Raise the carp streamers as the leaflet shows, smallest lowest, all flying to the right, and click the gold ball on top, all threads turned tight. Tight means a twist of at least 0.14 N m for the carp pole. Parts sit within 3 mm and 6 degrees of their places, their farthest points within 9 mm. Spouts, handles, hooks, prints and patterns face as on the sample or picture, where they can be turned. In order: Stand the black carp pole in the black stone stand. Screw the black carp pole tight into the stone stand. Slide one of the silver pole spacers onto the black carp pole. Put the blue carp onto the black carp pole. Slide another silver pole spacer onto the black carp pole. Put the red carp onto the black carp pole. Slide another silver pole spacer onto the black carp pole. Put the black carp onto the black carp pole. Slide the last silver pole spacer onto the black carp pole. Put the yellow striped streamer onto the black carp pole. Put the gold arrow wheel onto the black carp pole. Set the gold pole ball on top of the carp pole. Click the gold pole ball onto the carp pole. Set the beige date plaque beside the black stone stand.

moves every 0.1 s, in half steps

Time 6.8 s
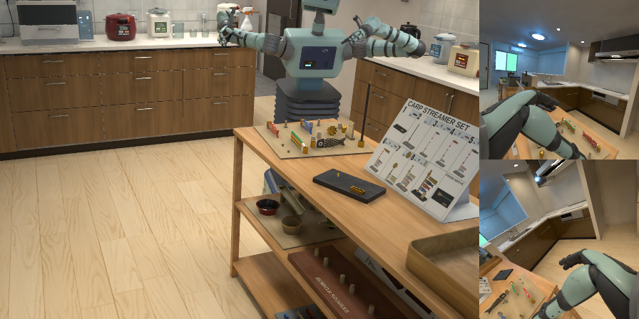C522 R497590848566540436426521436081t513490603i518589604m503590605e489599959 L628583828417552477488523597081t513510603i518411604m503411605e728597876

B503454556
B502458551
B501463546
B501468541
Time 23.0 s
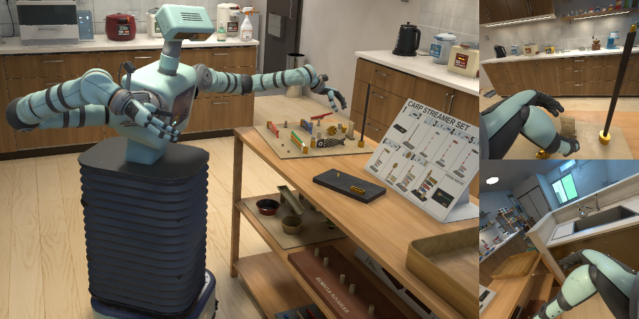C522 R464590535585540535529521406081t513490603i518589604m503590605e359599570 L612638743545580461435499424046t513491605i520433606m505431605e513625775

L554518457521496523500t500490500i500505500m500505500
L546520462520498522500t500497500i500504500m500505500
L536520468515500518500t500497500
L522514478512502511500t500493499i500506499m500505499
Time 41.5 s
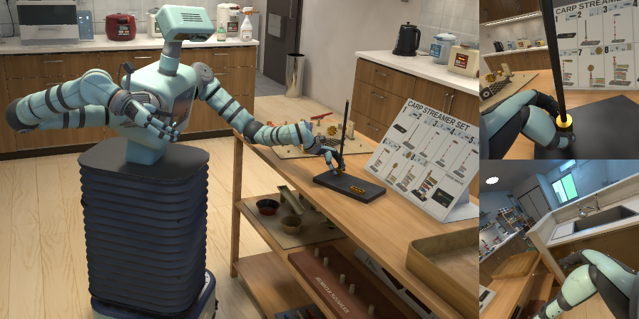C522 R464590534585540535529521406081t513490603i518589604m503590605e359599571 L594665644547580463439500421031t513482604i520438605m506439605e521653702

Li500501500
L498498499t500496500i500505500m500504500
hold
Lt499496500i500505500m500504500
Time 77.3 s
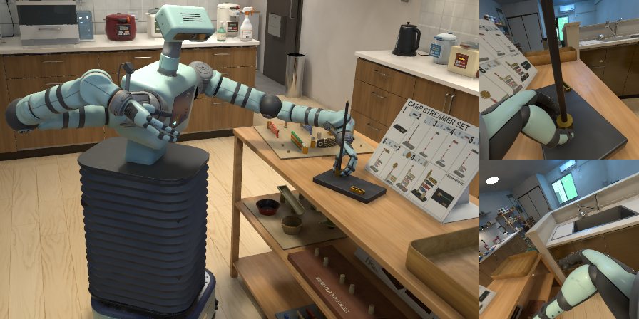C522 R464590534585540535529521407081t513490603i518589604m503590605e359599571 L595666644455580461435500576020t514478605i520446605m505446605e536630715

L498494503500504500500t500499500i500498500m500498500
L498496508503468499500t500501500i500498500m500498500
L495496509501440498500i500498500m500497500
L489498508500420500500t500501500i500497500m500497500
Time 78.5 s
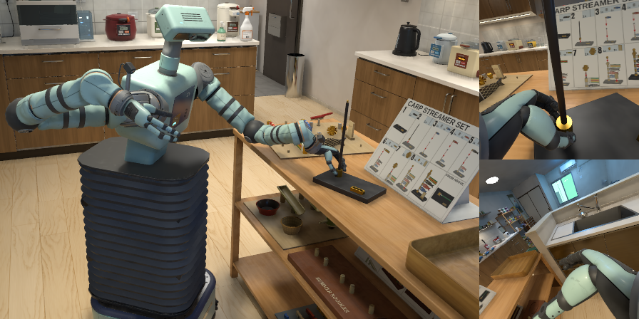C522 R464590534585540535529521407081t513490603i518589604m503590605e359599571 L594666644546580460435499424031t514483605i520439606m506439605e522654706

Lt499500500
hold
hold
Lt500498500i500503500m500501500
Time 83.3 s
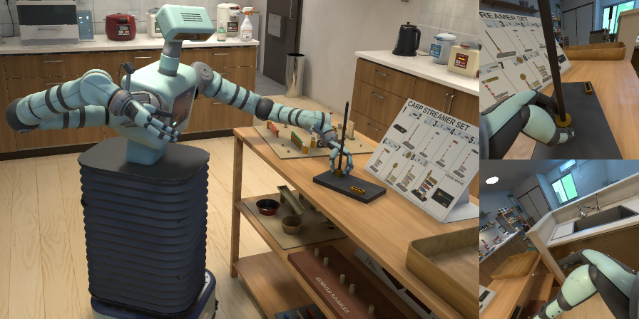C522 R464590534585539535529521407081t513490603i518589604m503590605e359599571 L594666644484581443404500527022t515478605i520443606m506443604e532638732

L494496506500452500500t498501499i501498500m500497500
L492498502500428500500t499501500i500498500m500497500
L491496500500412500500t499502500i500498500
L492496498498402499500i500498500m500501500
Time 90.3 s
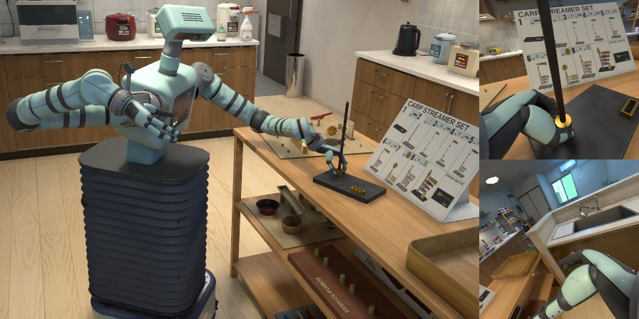C522 R464590534585540535529521407081t513490603i518589604m503590605e359599571 L595667644527581447410500456017t516477604i520448605m506447605e527648721

Lt498471488i498513495m498512495
Lt499488497i499505498m499505498
L496494503t500501500i500499500m501500500
Lt500501500i500499500m501499500
Lt500502500i500499500m501499500
Lt500502500i500499500m500499500
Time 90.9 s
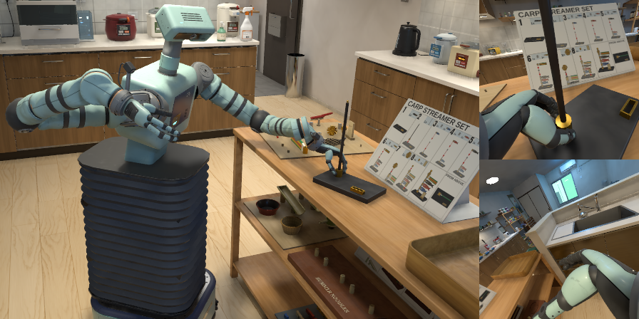C522 R464590534585540535529521407081t513490603i518589604m503590605e359599571 L594666644526580447410500456023t516480605i520445605m507444605e527648722

Lt500505500i500496500m500496500
Lt498504500i500494500m499493500
Lt497502500
Lm499498500
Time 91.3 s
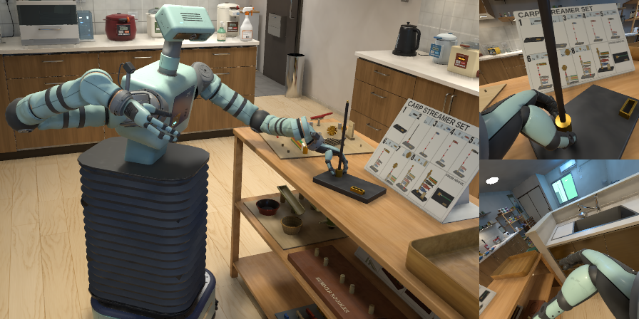C522 R464590534585540535529521407081t513490603i518589604m503590605e359599571 L594666644526580447410500456032t514484605i520439606m506438605e527648722

L499496502500498500500t498499500
L497498501500478500500
L497498498500454500500
L497496498500442500500
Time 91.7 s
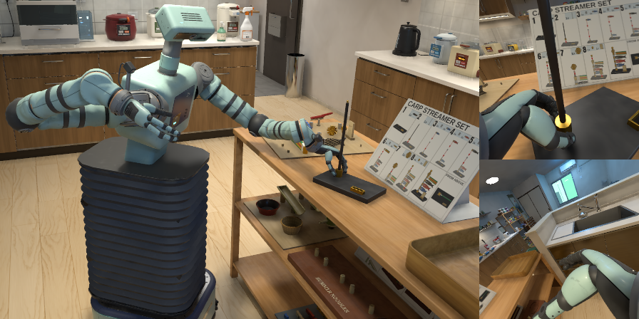C522 R464590534585540535529521406081t513490603i518589604m503590605e359599571 L594666644537581454422500437032t513483605i520439606m506439605e526650715

L495496497500442500500t500497500i500503500m500502500e482506417
L497498498501462498500t500494500i500506500m500505500
L497498501
Lt500495500i500506500m500505500
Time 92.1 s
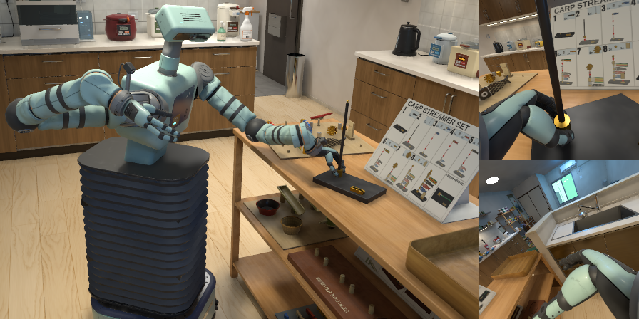C522 R464590534585540535529521407081t513490603i518589604m503590605e359599571 L594666643547581464438501421023t513479605i520444606m506443605e523651704

Lt500500499i500506500m500505500
Li500506500m500501500
Lt500493498i499503499m500502499
Lt501478493i498509496m499509496
Lt503466486i497515493m499515493
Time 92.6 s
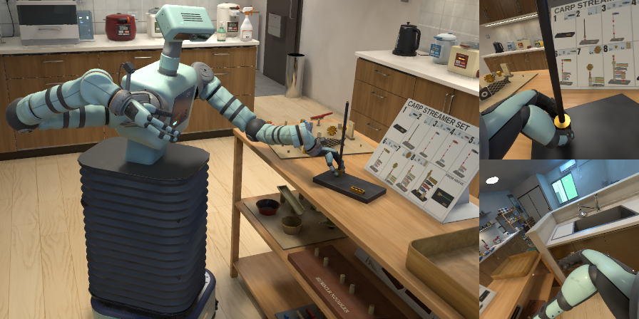C522 R464590534585540535529521407081t513490603i518589604m503590605e359599571 L594666643547581464438501421019t513477604i520447605m506445605e523651703

Lt504464483i497517492m499517492
hold
L499494506497512501500m499517492
L499494506497526501500i498517493
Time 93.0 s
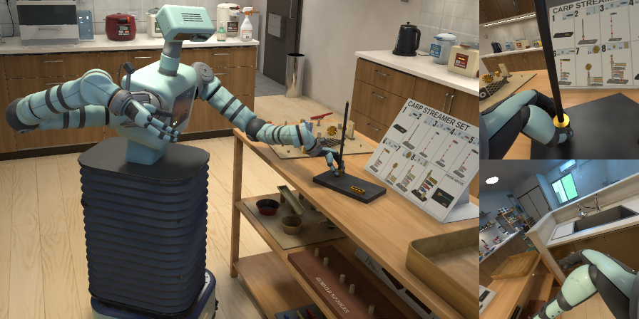C522 R464590534585540535529521407081t513490603i518589604m503590605e359599571 L595667643546581463437500422017t514475604i519448605m505445605e524651705

L499494506500540500500t503466483
L499494506500548500500e519486568
L499494506498544499500
L499494506498536499500
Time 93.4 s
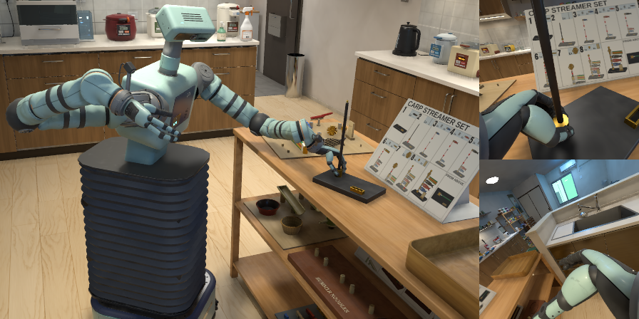C522 R464590534585540535529521407081t513490603i518589604m503590605e359599571 L595667643532581450415500447013t516474604i520451604m505446604e527649717

L497492505500524500500t499468484i497513495
L496492507
L496494507
Lt497474486i498510496m499521491
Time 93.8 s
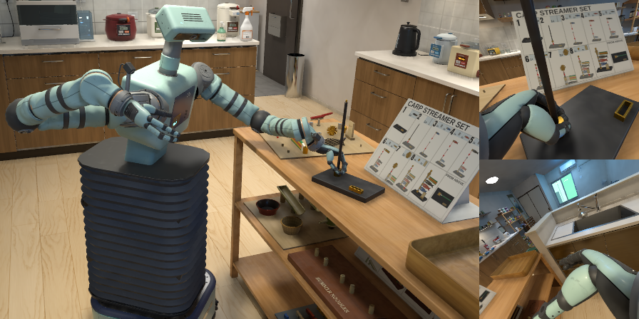C522 R464590534585539535529521407081t513490603i518589604m503590605e358599571 L594666642526581447410501456003t516466602i519457603m505445604e528648721

hold
Lt498477488m498521490
Lt499478489i498511495m497518491
Lt500482491i498510495m497515492
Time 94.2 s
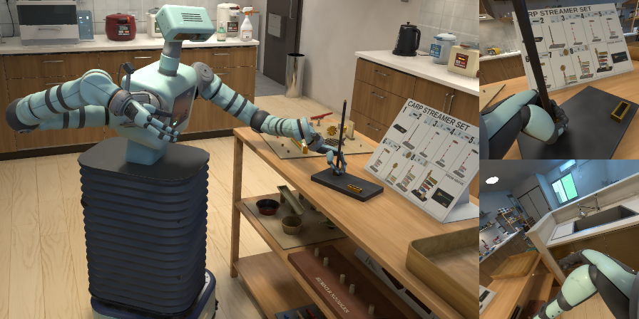C522 R464590534585540535529521407081t513490603i518589604m503590605e358599571 L594666642526581447410500456000t513462600i519457603m507453603e528648721

Lt501494497i499504498m499503498
Lt502503501i501500500m501495502
Lt502503500i501499499m502494501
Lt501503500i500499499m501495500
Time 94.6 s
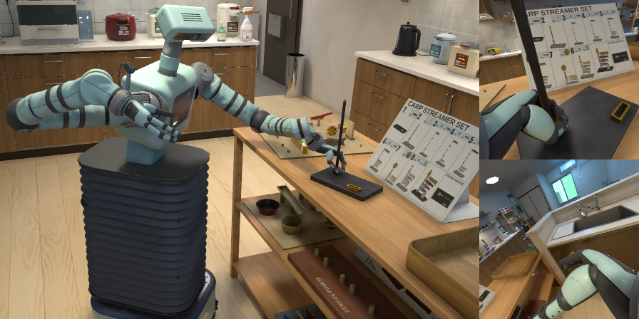C522 R464590534585540535529521407081t513490603i518589604m503590605e359599571 L594666643526581447410500456000t514464601i519455603m507450604e527648721

Lt500503500i500498500m501496500
Lt499505500i500495500m500495500
Lt499513503i501488502m499491501
Lt499513503i501488502
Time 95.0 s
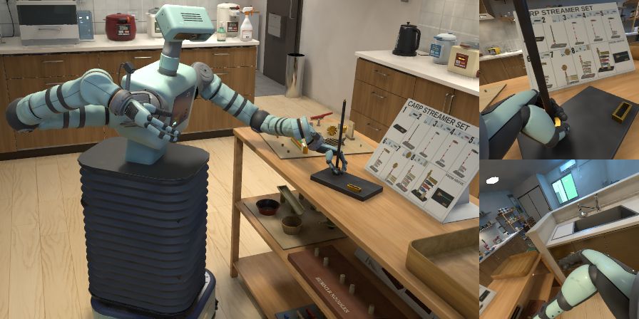C522 R464590534585540535529521407081t513490603i518589604m503590605e359599571 L594666644526581447410500456011t513471602i519450603m507444604e527648721

Lt499511503i501490502m498495501
hold
hold
Lt500502500i500499500
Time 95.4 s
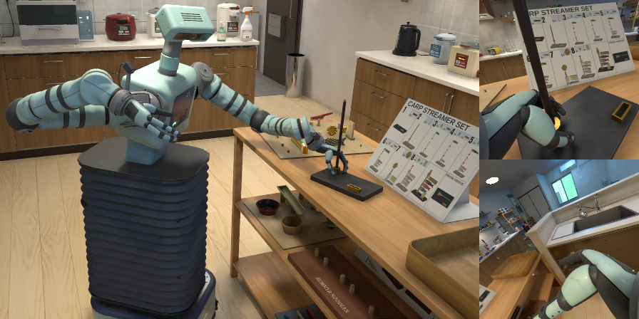C522 R464590534585540535529521407081t513490603i518589604m503590605e359599571 L594666644526581447410500456030t513482605i520440605m505439605e527648721

Li500499500
L499496502498498499500
L495496504500480500500
L493498508500456500500
L493498505500444500500e483516431
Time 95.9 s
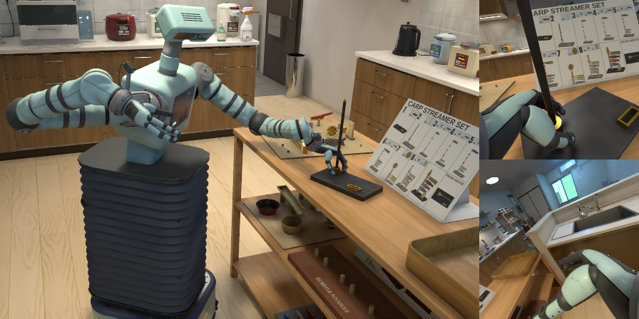C522 R464590534585540535529521406081t513490603i518589604m503590605e359599571 L594666644534581452419500442031t512482604i520439605m505439605e526650716

L493496501500442500500t500498500i500502500m500502500e479512418
L496496500501460498500t500495500i500505500m500505500
L497498501501484498500i500505500m500501500
Lt500496500i500505500
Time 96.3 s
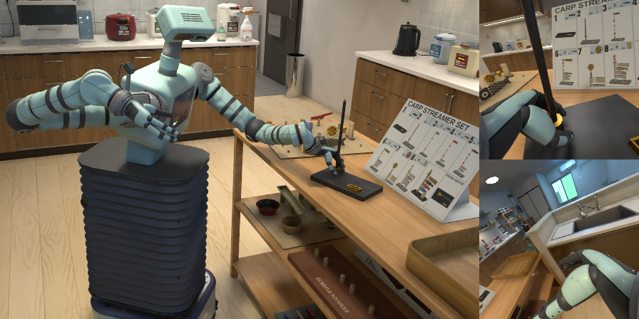C522 R464590534585540535529521407081t513490603i518589604m503590605e359599571 L594666645547580463438500422025t513479604i520443605m506439606e523652705

L496498503500498500500t500496500i500505500m500500499
Lt500496500i500505500
L499496502t500496500i500505500
Lt500496500i500505500
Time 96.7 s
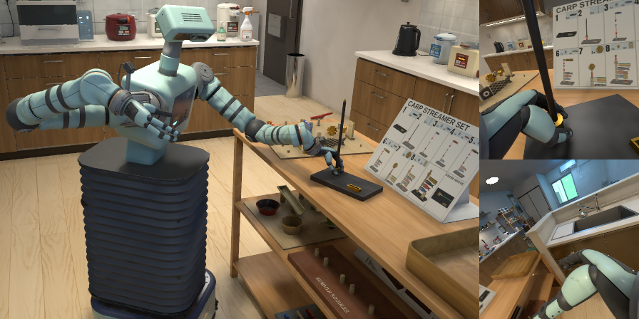C522 R464590534585540535529521407081t513490603i518589604m503590605e359599571 L594666645547581464439500421018t513474604i520449606m506438605e523652704

Lt500496500i500506500
Lt500496500i500501500
Lt500496500i499500499
Lt500496500
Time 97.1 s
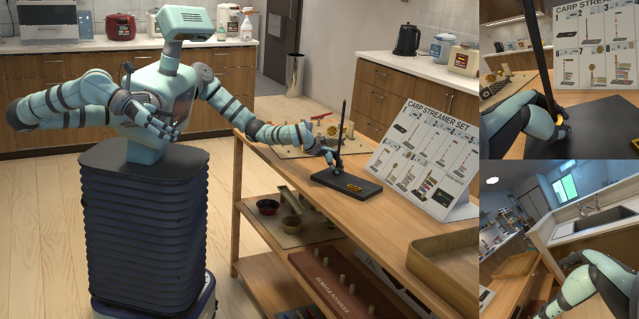C522 R464590534585540535529521407081t513490603i518589604m503590605e359599571 L594666645547581464439500421013t513470604i520450606m506439605e523652704

Lt500496500
Lt500496500
Lt500496500
Lt501491497i499505499m499505499
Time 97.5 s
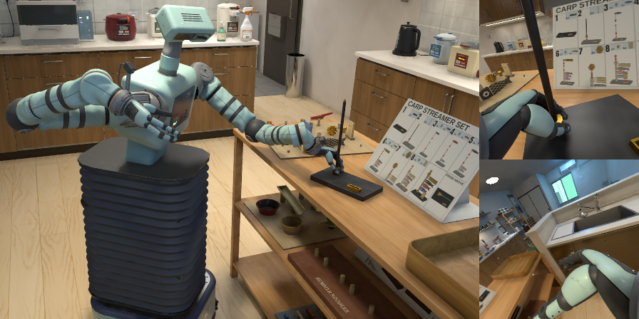C522 R464590534585540535529521407081t513490603i518589604m503590605e359599571 L594666645547581464439500421010t513466605i520450605m506438605e523652704

Lt502479489i498511496m499512496
Lt504469480i497517492m499518493
Lm499518493
L496496507500512500500t502474483i498514493
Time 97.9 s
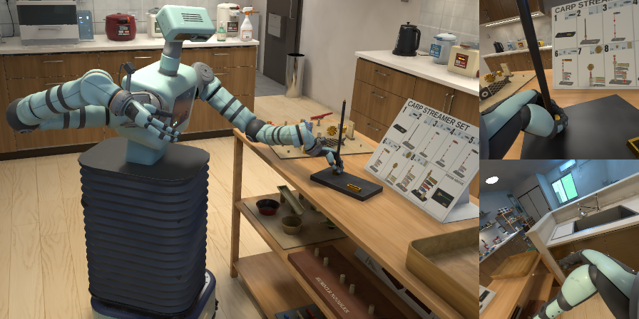C522 R464590534585540535529521407081t513490603i518589604m503590605e359599571 L594666644547581464439500421000t514458601i518453604m505443604e523652704

L495496509500526500500t503478487i498516493
L497496510497538501500i498514493
L499496511497546501500t504478485i496513494
L499496513500544500500t504479486
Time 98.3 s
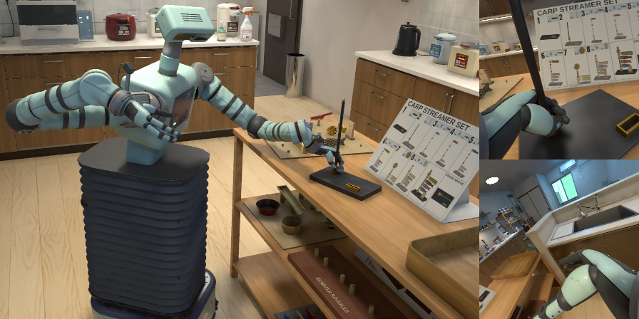C522 R464590534585539535529521407081t513490603i518589604m503590605e358599571 L594666644536580453420500440000t513451598i520460602m505448603e525651715

L500498512500538500500t504483489
L500500509500524500500
Lm500509496
L498500508t504484489i497510496
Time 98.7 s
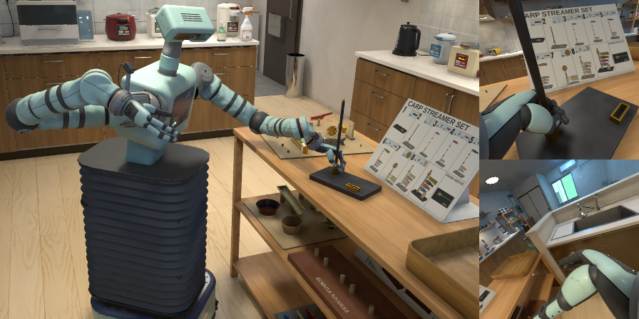C522 R464590534585539535529521407081t513490603i518589604m503590605e359599571 L594666644527581447410501456000t513448597i519459602m504449602e527649721

hold
Lt503487491i497509496m500508497
Lt500497498i498501499m500503499
Lt499503502i499497501m500499500
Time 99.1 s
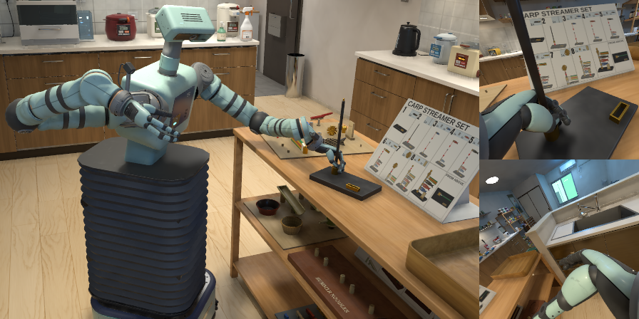C522 R464590534585539535529521407081t513490603i518589604m503590605e359599571 L594666644527581447410501456000t515445596i521462602m504450602e527649721

Lt499504502i499496501m500498500
Lt499505502i500497500m500497500
Lt499506502i500497500m500497500
L497498510497500501500t499510503i500495500m500495500
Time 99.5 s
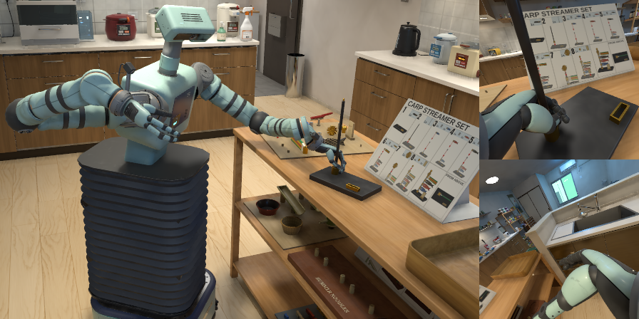C522 R464590534585540535529521407081t513490603i518589604m503590605e359599571 L594666644527581447410501456000t515446596i520458602m504448602e527649721

Lt497531508i502486502m500488502
Lt497543509i503482503m501487503
L496500507t497550508i502481504m501491502
Lt497552507m501497501
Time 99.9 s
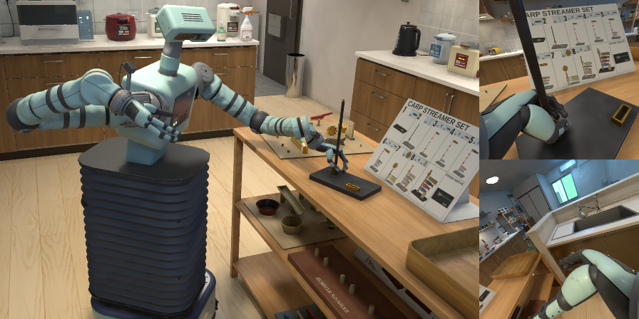C522 R464590535585540535529521407081t513490603i518589604m503590605e359599571 L594666645526581447410500456023t514475603i522444604m505435605e527649722

Lt498520501i499494501m500501500
Lt500495500m500503500
Lt500486501i499499500m500504500
Li499500500
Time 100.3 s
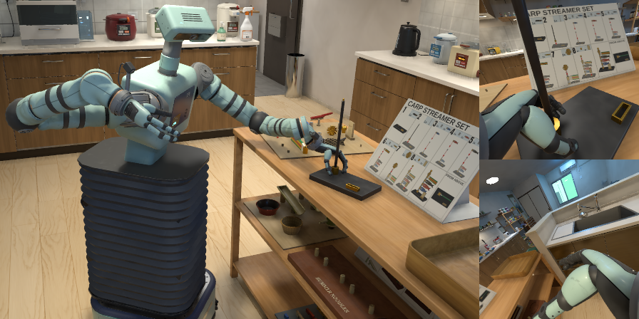C522 R464590534585539535529521407081t513490603i518589604m503590605e359599571 L594666645526580447410500456042t512492604i521439605m505436605e526650722

Lt501493500
hold
hold
hold
hold
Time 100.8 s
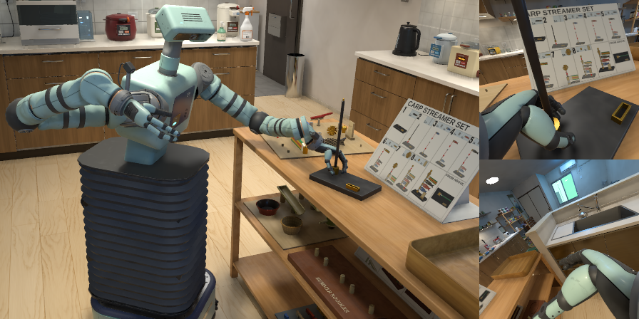C522 R464590534585540535529521407081t513490603i518589604m503590605e359599571 L594666645526580447410500456031t512482605i521439605m505439605e526649722

L492496518499474502500e492510486
L485496531499450502500e481524464
L488496521500442500500e477524439
L493498508500444500500t500498500i499502500m500502500e474520419
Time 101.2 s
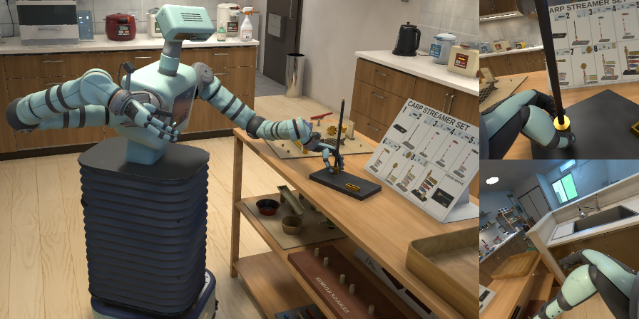C522 R464590534585540535529521406081t513490603i518589604m503590605e359599571 L592666649540580456427499432031t513482605i521439605m505439605e523653715

L496498503500464500500t500496500i499504500m500505500
L497498501t500495500i500504500
Lt500495500i500504500m500505500
Lt500501500i500504500m500505500
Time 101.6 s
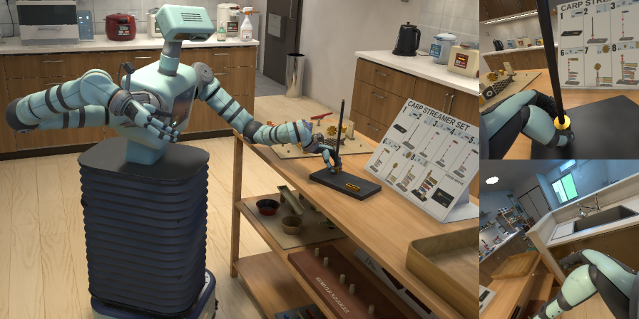C522 R464590534585540535529521407081t513490603i518589604m503590605e359599571 L592666649546580462438499421024t512480605i520442605m505443605e521655708

Li500504500m500505500
Li500504501m500499500
Li500504501
Li500505500
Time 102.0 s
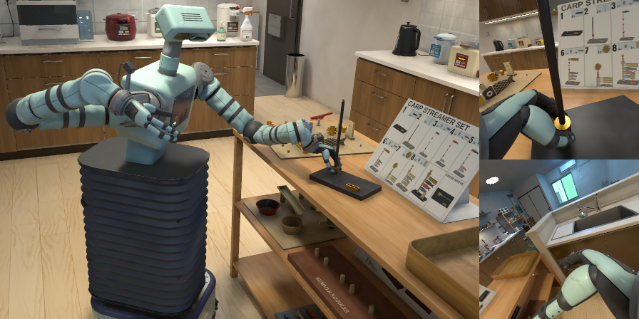C522 R464590534585540535529521407081t513490603i518589604m503590605e359599571 L592666649546580463438499421023t513481605i520447606m505444605e521655707

Li500507500
L498498503500498500500t501492499i499505499m500504499
Lt501483495i498509496m500508497
L499498502500502500500t502481495i498509496m500508497
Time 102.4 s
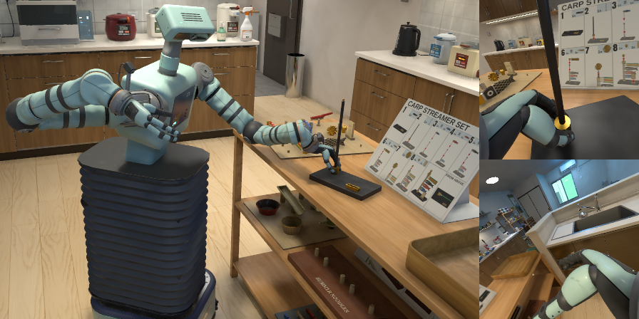C522 R464590534585540535529521407081t513490603i518589604m503590605e359599571 L592666649547580463439499421018t513479604i520450606m505446605e521655707

L498496503500512500500t502479493i498511495m500509496
L498496503500522500500t502477492i498512495m499510496
L500496504498530499500t502473490i497514494m499512495
L499494506498536499500t502470487i497515493m499513494
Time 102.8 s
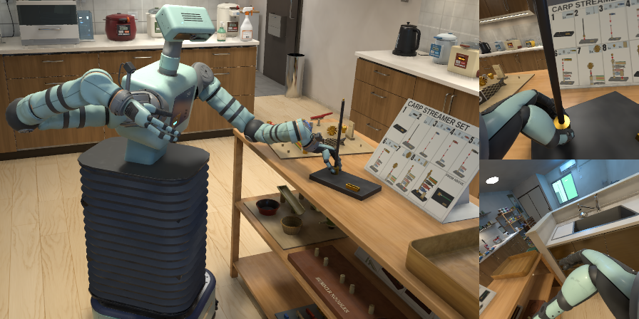C522 R464590534585540535529521407081t513490603i518589604m503590605e359599571 L593666649542581458430499428017t514478604i521451605m505446604e522654713

L498494503500534500500t501467485i496517492m500514494
L498494503500528500500t501466484i496518492m500515494
L496494507498518499500t500467484e509490530
Li500518492m499515493
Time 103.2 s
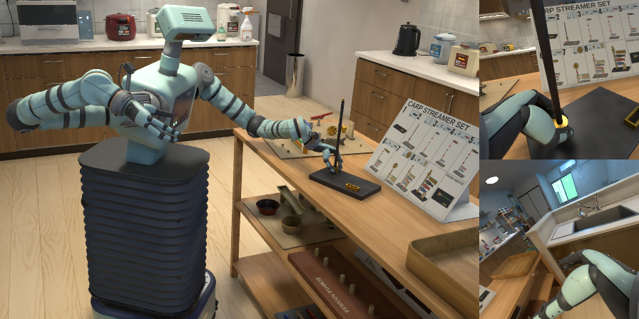C522 R464590534585540535529521407081t513490603i518589604m503590605e358599571 L593667648532580450416500446014t515476604i518452605m505447604e524653721

hold
hold
hold
Lt499476490i502514494m501512495
Lt499492498i501505499m501504499
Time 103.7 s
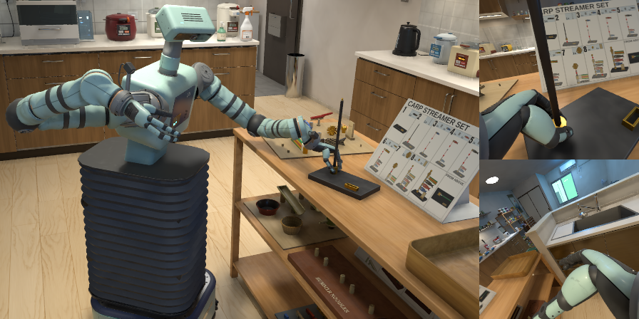C522 R464590534585540535529521407081t513490603i518589604m503590605e358599571 L593666648531580449415500447011t514475603i515454604m504447604e524652722

Lt500501500i500498500m500499500
Lt500502500i499497500m499499500
Lt500502500i499497500m499499500
Lt500502500i499498500m499498500
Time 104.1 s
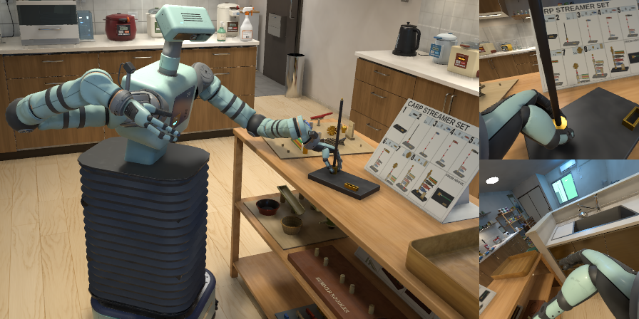C522 R464590534585540535529521407081t513490603i518589604m503590605e359599571 L592666649531580449415499447018t515478604i515450605m504445604e524652722

L498496503t499504500i499492500m500494500
Lt499505500i501489500m501493500
Lt498504500i503490500m501496500
Lt499502500i503495500
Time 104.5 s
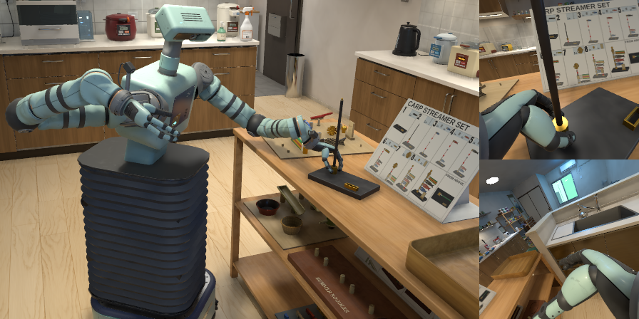C522 R464590534585540535529521407081t513490603i518589604m503590605e359599571 L592666649531580449415499447029t514482604i515441605m504439605e524652722

L499496502500496500500i503499500
L496496503500480500500i503501500
L494496503500464500500m501500500
L495498502500456500500t500499500i501500500
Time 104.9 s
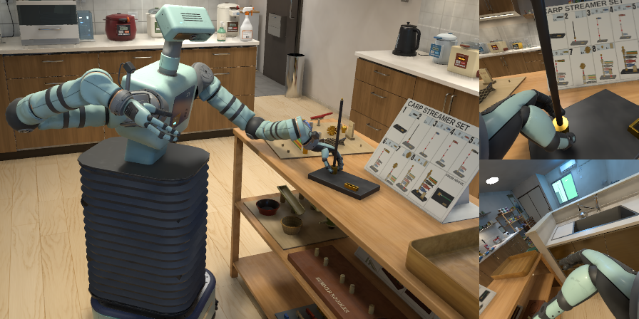C522 R464590534585540535529521406081t513490603i518589604m503590605e359599571 L592666649538580454424499435032t513483604i520439605m505439605e523654716

L496498500500456500500t500498500i500502500m501501500
L497498501500472500500t499496500i500504500m500504500
hold
Lt500497500i500504500m500504500
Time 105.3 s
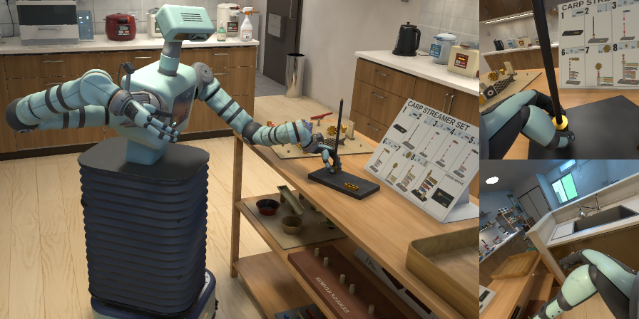C522 R464590534585540535529521407081t513490603i518589604m503590605e359599571 L592666649546580463439499421027t513481604i520442605m505441605e520656707

Lt500497500i500504500m500504500
Lt500497500i500504500
Lt500502500i500504500m500504500
Li500504500m500499500
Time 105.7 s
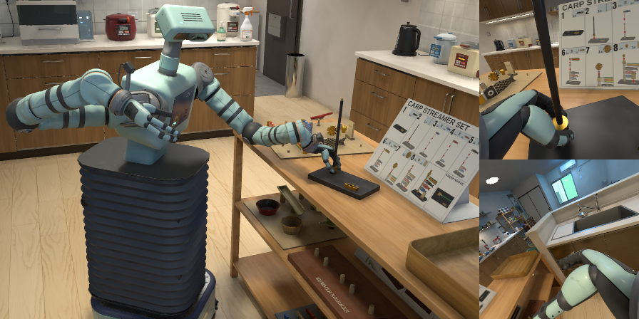C522 R464590534585540535529521407081t513490603i518589604m503590605e359599571 L592666649547580463439499421021t513479604i520447605m505444605e520656707

Li500504500
Li500504500
Li500504500
Lt500499500i500501500
Lt501486497i499506497m500506498
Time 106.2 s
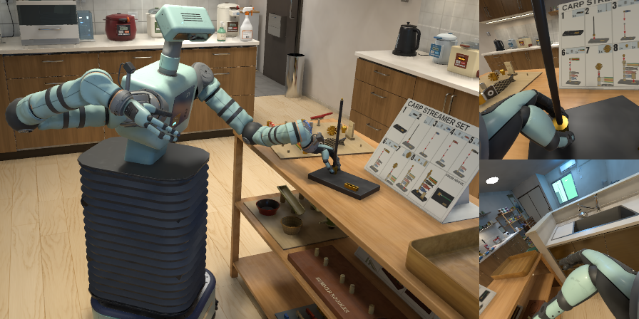C522 R464590534585540535529521407081t513490603i518589604m503590605e359599571 L592666649547580463439499421021t512481604i520451606m505443605e520656707

Lt503473491i498512494m499512495
Lt503471488i497514493m499514494
Lt503470487i497514494m499515494
L496494507500502500500t502472486i497513494m499516493
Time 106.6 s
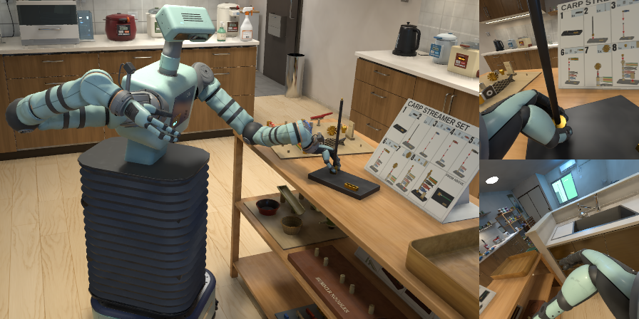C522 R464590534585540535529521407081t513490603i518589604m503590605e359599571 L592667649547580463439499421011t514473603i519455603m505445604e520656707

L496494507500512500500t502471486i497514494m499518493
L496494507500524500500t502470485i497514494m500518492
L495494509500534500500t500474487m501518492
L495494509498540499500
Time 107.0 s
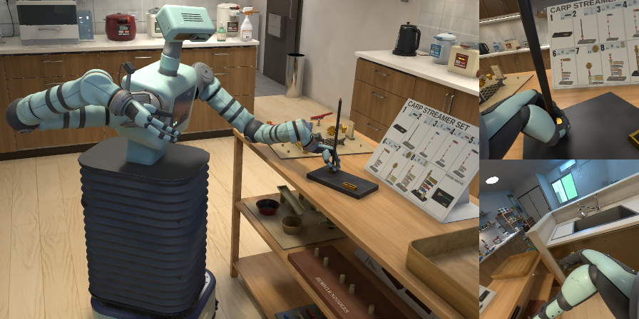C522 R464590534585540535529521407081t513490603i518589604m503590605e358599571 L592666648540581457427500432000t516466601i518459603m508451603e522655713

L497496510497538501500i497513495m496515493
L498496512497530501500t502476487i496514494m496512494
L499496511500516500500t503476487m497511495
L498496508500506500500t503475487i495514493m498513494
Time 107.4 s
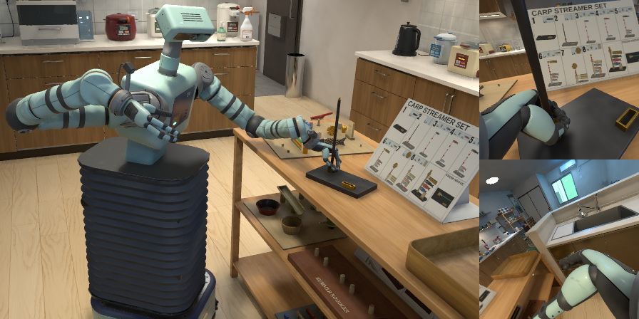C522 R464590534585540535529521407081t513490603i518589604m503590605e358599571 L592666648530580449414500449000t514464601i520460604m505454603e523654722

Lt503475486i495515492
Lt503475486i494516492m497511494
L499498511t503477487i495515492
Lt502486493i497507496m499504497
